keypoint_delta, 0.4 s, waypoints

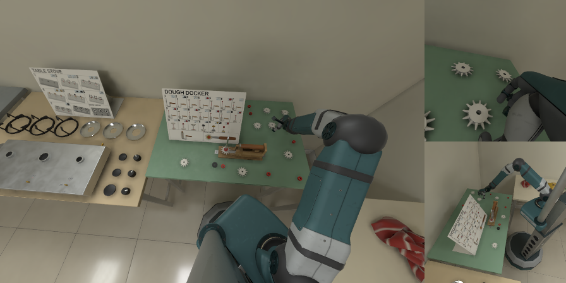R 398 734 502, -22 95 20, 67 0 75, 37, tips 15 11 112, 15 82 114, 6 44 74. Base. Head 50 62. Camera 763, 0 88 47, 100 0 0

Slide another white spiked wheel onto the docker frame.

R488522522497500493500500502t500500500i500500499m500500500
